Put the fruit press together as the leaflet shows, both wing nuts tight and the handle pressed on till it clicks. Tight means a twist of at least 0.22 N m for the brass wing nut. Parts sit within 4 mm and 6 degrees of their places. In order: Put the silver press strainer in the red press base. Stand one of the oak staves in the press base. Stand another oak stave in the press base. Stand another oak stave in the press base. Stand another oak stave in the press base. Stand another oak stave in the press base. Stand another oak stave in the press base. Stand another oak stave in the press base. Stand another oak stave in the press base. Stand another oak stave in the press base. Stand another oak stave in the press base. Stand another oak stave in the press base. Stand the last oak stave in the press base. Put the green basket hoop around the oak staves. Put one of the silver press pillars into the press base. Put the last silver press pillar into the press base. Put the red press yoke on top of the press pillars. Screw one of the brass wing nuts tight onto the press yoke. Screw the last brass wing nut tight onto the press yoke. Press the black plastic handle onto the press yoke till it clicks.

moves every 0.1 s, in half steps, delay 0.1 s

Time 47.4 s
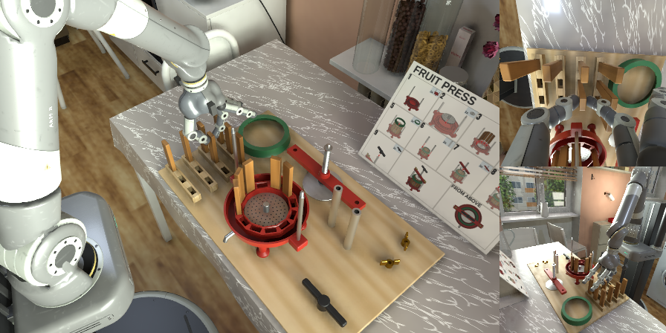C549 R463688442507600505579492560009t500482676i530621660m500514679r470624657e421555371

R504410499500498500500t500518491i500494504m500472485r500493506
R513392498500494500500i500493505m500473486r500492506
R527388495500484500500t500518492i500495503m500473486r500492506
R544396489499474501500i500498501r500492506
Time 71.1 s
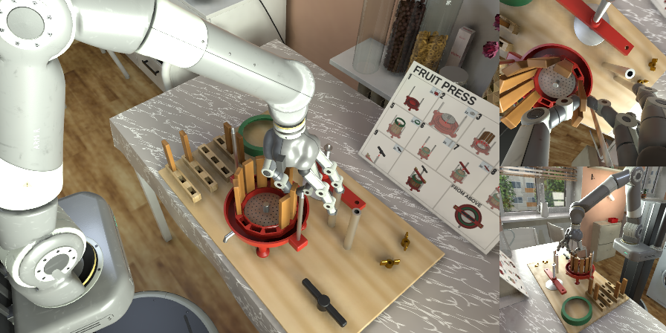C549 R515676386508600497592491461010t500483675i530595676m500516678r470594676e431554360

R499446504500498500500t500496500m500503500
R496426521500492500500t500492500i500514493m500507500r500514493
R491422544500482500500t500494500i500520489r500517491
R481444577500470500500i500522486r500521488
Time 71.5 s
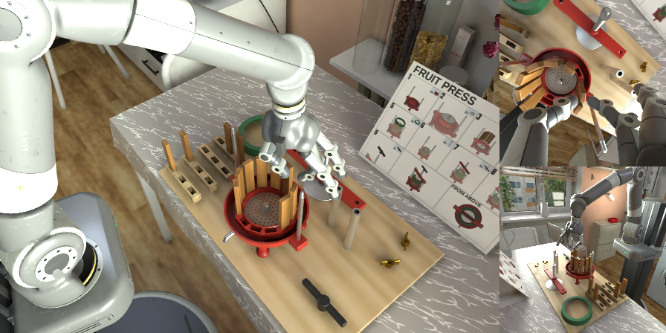C549 R514661391509600498594491468021t500477675i530606671m500521678r470604671e425551356

R473472599499462501500t500498500i500515489r500515490
R466498609499458501500i500511491m500501500r500512491
R458516607500456500500i500507494r500509493
R449528601500456500500
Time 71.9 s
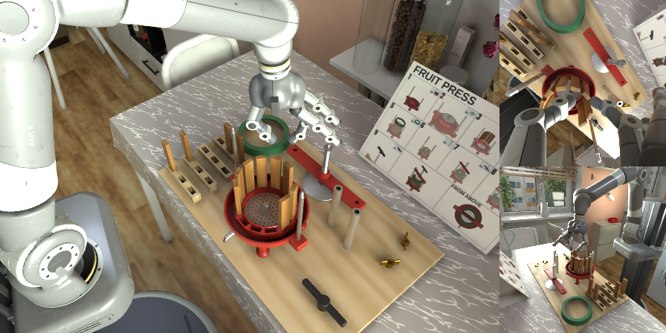C549 R506659414509600499600491499025t500475676i530622659m500523678r470621660e425553361

R443534596500458500500r500504497
R438538590503458500500i500501499
R432540584503458500500
R428542577501458501500
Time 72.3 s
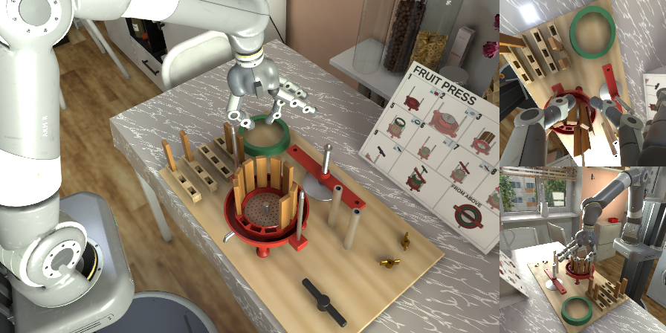C549 R493668434509600502594491532025t500475676i530624657m500523678r470625657e426555369

R425544572501460501500i500501500
R427546561501464499500
R437544548501470499500
R455538532501480501500
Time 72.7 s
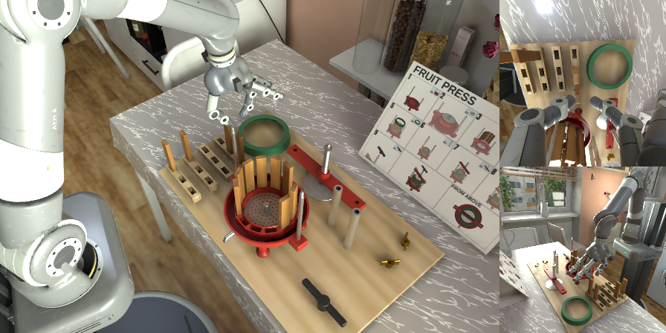C549 R477678448508600504582491557025t500475676i530625657m500523678r470625657e425558375

R476530516501490501500
R490516504
R497504500
hold
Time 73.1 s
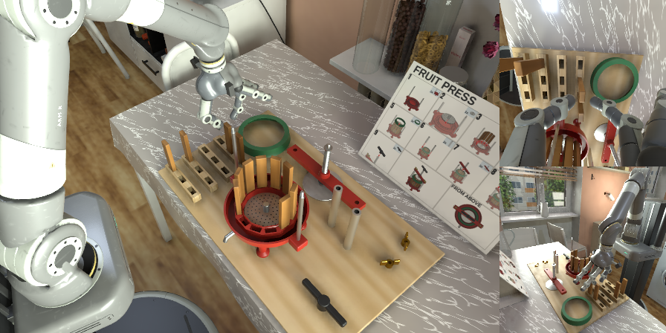C549 R474682451507600505579491560025t500475676i530625657m500523678r470625657e425559377

hold
hold
R500516500t500503500m500496500
R501532501t500504500
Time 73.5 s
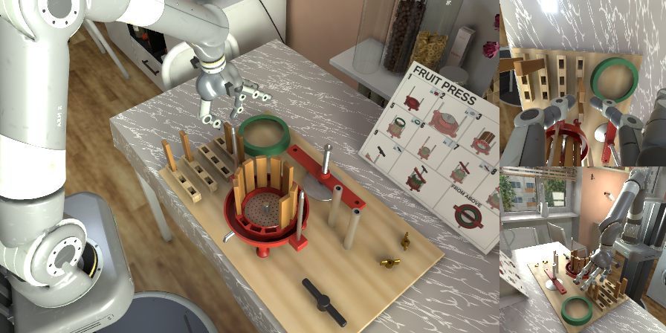C549 R474683451507600505579491560025t500475676i530625657m500523678r470625657e426559378

R503534500m500496500
R501526499t500504500m500495500
Rt500504500
R500502500t500504500m500495500
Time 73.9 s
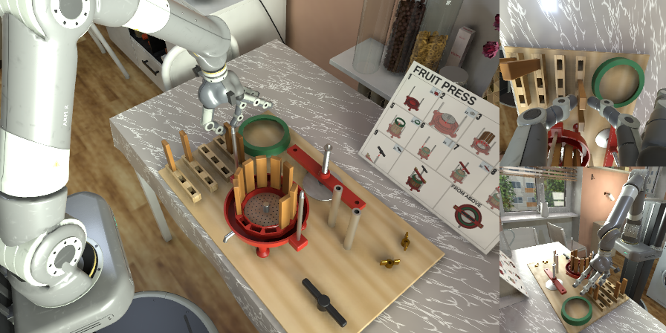C549 R474689451507600505579491560014t500480675i530625657m500517678r470625657e427561380

R500500500t500504500m500495500
R500496500t500504500m500495500
R500470500t500499500m500499500
R501440499t500506497i500498502m500489495r500498502
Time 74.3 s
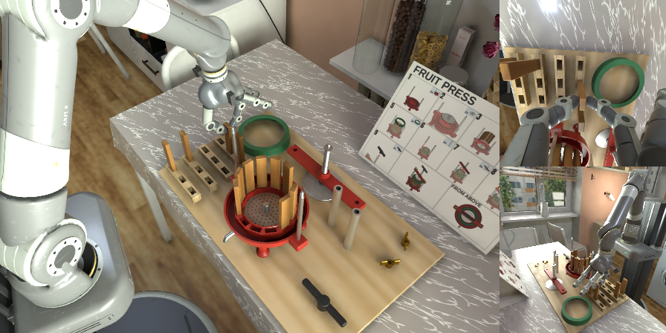C549 R474686451507600505579491560009t500482676i530625657m500515679r470625657e427560379

R507414498500502500500t500513494i500494505m500479489r500494505
R520402497500504500500t500518492i500492507m500473486r500491508
R548402491500508500500i500492506r500492507
R573412482499512501500i500492506r500492506
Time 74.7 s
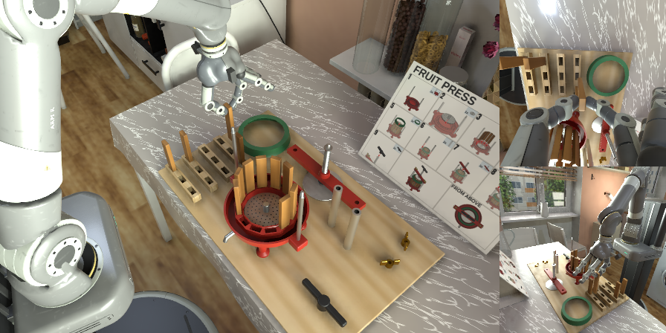C549 R479666450508600506581490557006t500483675i530618663m500512677r470618663e424556371

R590422473499516501500t500517493i500492506r500492506
R594430463499518501500i500492505r500494505
R590432453500520500500i500492505
R584434442500520500500i500493505r500499500
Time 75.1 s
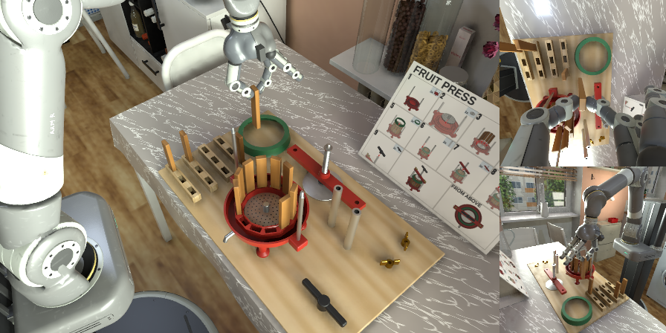C549 R499650442507600504588491546006t500484675i530608670m500512677r470608670e428556369

R575436428499520499500i500492505r500497501
R565440418499522499500i500494503r500495503
R551444407500524500500i500500499r500493504
R538454395500522500500i500500499r500493504
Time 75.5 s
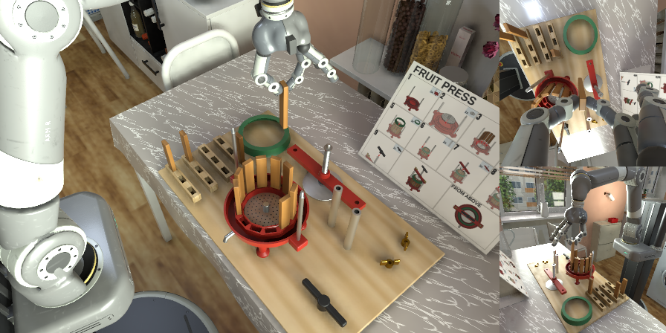C549 R513636423508600503595491530006t500484675i530601674m500512677r470604672e429554363

R522470388499522499500i500497501r500496502
R510490387497522500500i500494503r500497501
R500524402499516501500i500493503r500498501
R496558427499512501500r500497501
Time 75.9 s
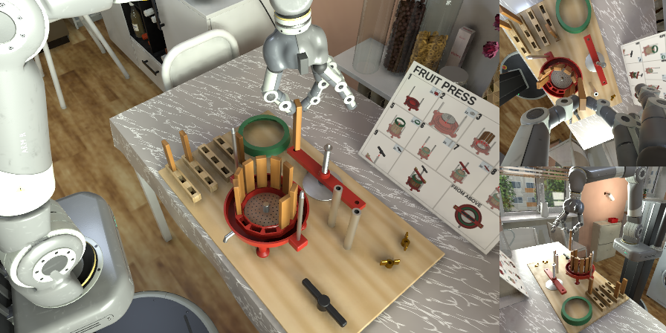C549 R516634399509600502598491516006t500484675i530597675m500512677r470599675e424550353

R497592460
R498612487
R500612497r500498501
R500598500e520512528
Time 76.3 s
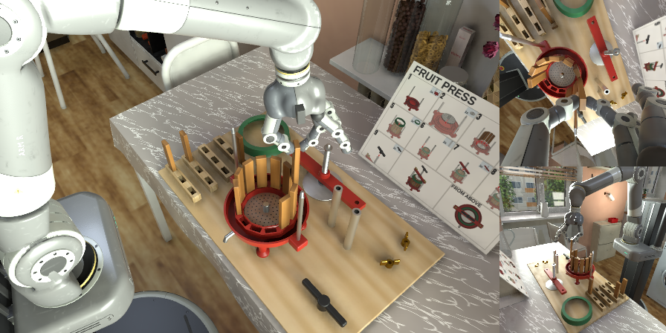C549 R516657394508600501599492513006t500484675i530594676m500512677r470596676e427551354

R499574501
R497548503
R500522500
hold
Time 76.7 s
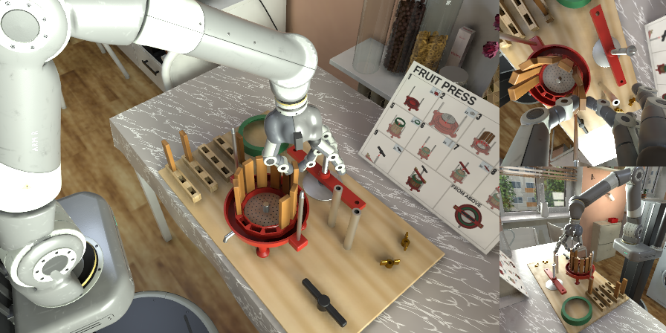C549 R516669394508600501599492513006t500484675i530594676m500512677r470595676e430553358

hold
hold
hold
R500506500500502500500
R500512500
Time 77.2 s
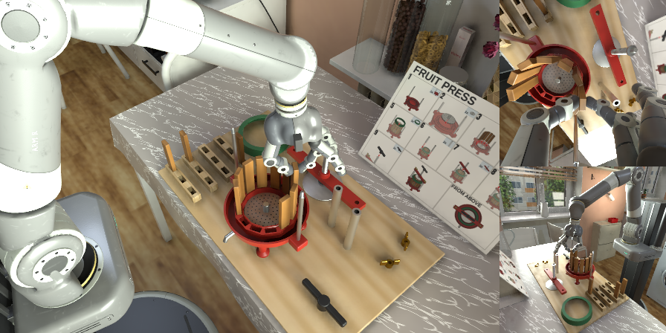C549 R516669394508600501599492512006t500484675i530594676m500512677r470595676e430553358

R500522500500500503500
R501530499
R503530500500500500500
R500526500
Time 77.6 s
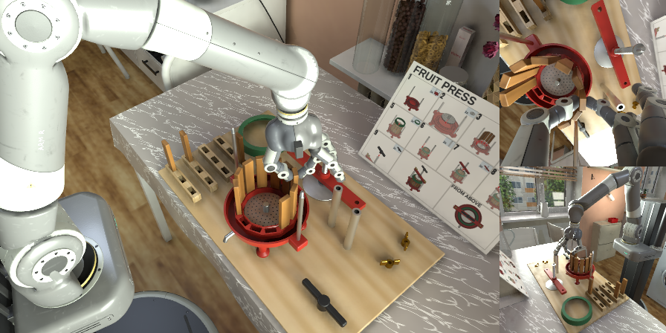C549 R516675394507600501599493512006t500484675i530594676m500512677r470595676e433555360

R499514499
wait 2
R500502500
Rt500513495m500481492
R500500500t500504499m500493498
Rt500499500m500501500
R500500500t500498500m500502500
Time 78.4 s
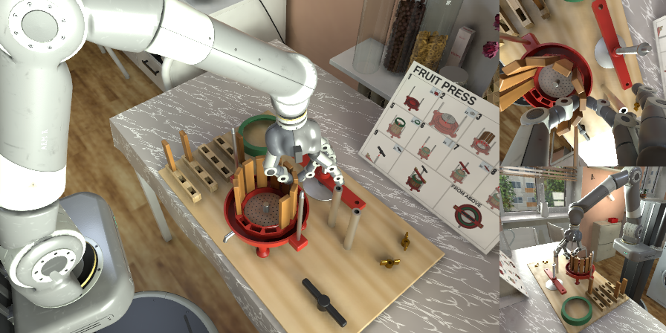C549 R516677394508600501599492512008t500483675i530594676m500514678r470595676e434555361

R500494500t500497500m500503500
R501470501t500496500m500503500
R503446511500498500500t500492500i500514493m500508500r500515492
R506446545500492500500t500494500i500517491m500507500r500519489
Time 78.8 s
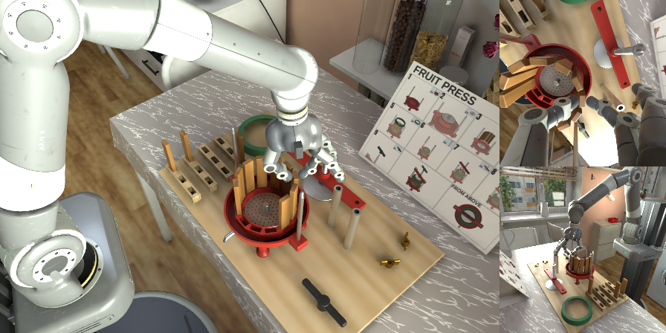C549 R516670395508600501599492513016t500479675i530597675m500518678r470597675e431554359

R511462583500484500500i500521488r500519489
R506490612500478500500i500518488r500516489
R492514620500474500500i500513490r500512491
R468532614500470500500i500508493
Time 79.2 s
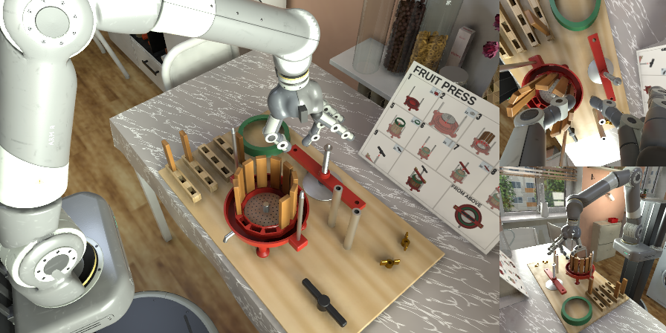C549 R517667417507600502596492528025t500475675i530620661m500523678r470620661e435558368

R444540604501470499500r500504496
R418542585503470497500r500503497
R401542562501470499500r500503497
R393538541501474499500r500505496
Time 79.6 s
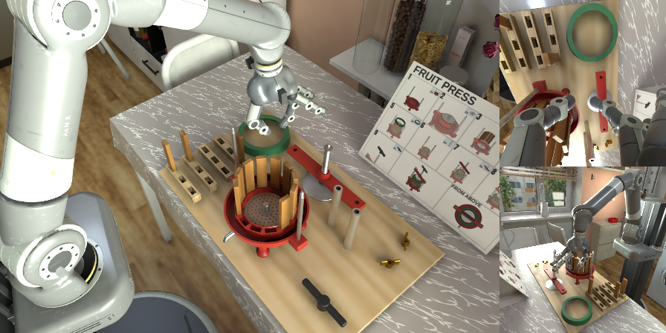C549 R500676436507600503586492550025t500474675i530624657m500523678r470621660e433560374

R400532526503480500500
R422522514503486500500r500503497
R449514504500490500500
R475506500
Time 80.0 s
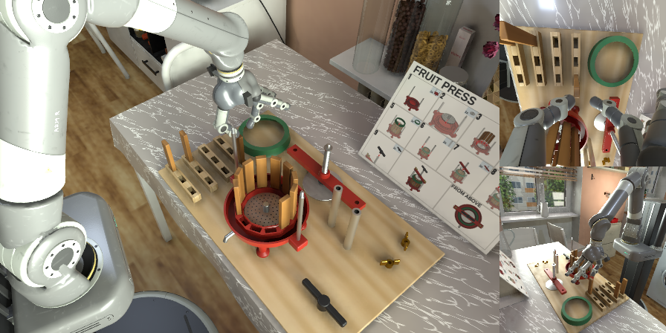C549 R483682440508600505580491560025t500474675i530624657m500523678r470625657e427557373

hold
R500500500
hold
hold
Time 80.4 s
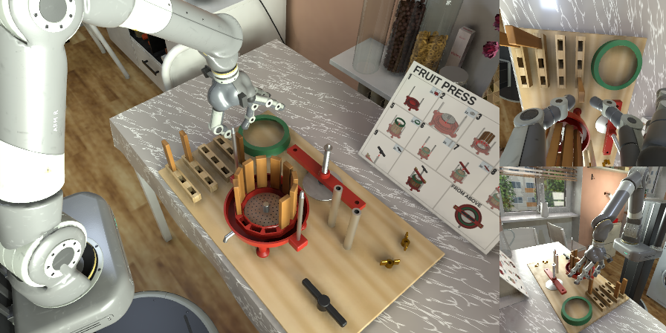C549 R482682440507600505580491560025t500474675i530624657m500523678r470625657e426557373

hold
R501516499t500504500m500496500
R500532500501498501500
R501534501m500496500
R501524499t500504500m500496500
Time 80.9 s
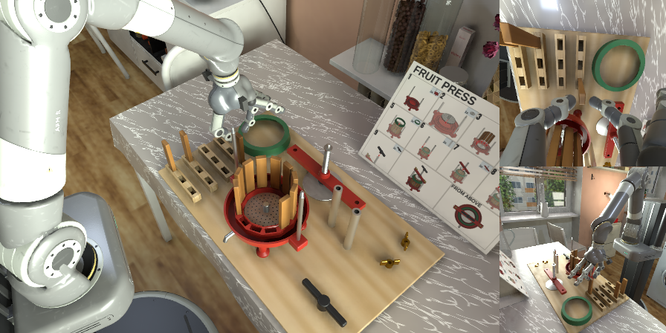C549 R482686441507600506579491561020t500477675i530624657m500520678r470625657e428559375

R500512497m500496500
R500504500t500504500m500496500
R500500500m500496500
Rt500504500m500496500
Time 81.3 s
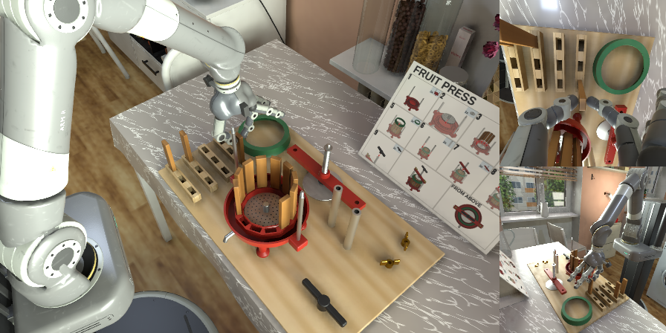C549 R482689441507600506579491561012t500481675i530624657m500516678r470625657e429559375

Rm500496500
R500496500t500502499m500495498r500499501
R500472500t500508496i500495504m500485493r500494505
R501442499t500515493i500493506m500475487r500493506
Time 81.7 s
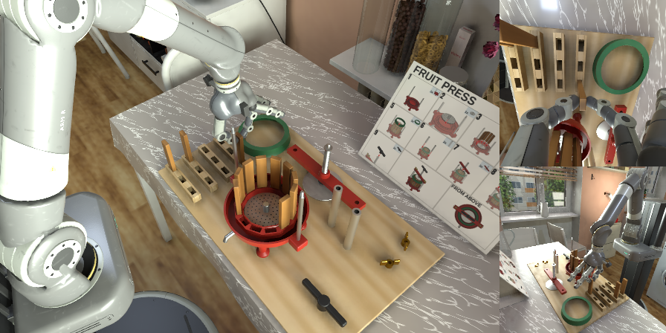C549 R482687441507600506579491561008t500482675i530623658m500513678r470623658e428558374

R504412496500498500500t500517492i500492506m500474486r500492506
R510394490500496500500t500517493i500492506m500474487r500492506
R517388480500490500500i500492506r500492506
R526390470499484501500i500492505r500492505
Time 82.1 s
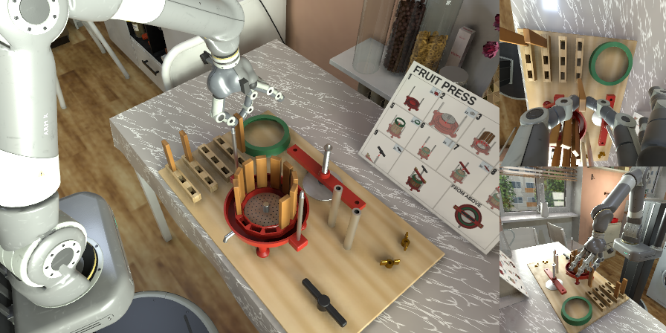C549 R484665438507600507576490564006t500484675i530614665m500513677r470614666e423553364

R536396457497478500500i500492505r500492505
R544406446497472500500i500492505r500492505
R546416433499466501500i500492505r500492505
R548424421499462501500i500492505r500492505
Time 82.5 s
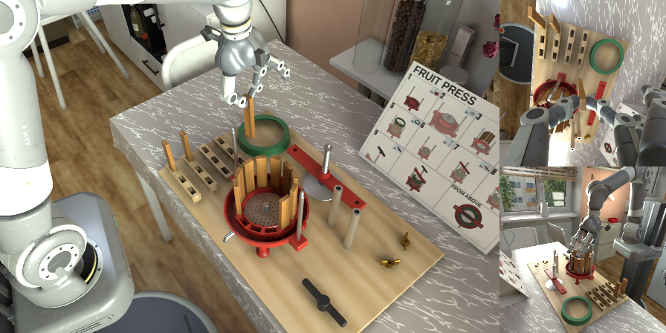C549 R492643426506600508561491578006t500484675i530604671m500513677r470604672e420550355

R545436410500458500500i500491504r500492504
R538446403500454500500
R530456395497452500500
R525468391497452500500i500498501r500497501
